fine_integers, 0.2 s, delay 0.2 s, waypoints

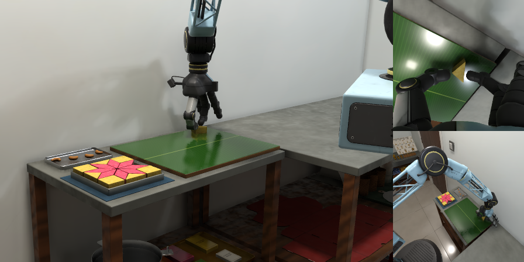R 694 -461 815, 0 -3 -100, 3 -100 3, 32, tips 0 -29 158, 30 124 157, 0 27 160, -30 125 157. Camera 99 906 1174, 39 -89 -24, -91 -41 2
69355,-46136,81463,31089,544,-5,3248,0,-2924,15760,3034,12450,15702,0,2654,15999,-3034,12455,15710

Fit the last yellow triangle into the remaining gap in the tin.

69347,-46154,81459,31071,395,29,2577,0,-2701,15702,3034,12310,15793,0,2261,15889,-3034,12276,15792
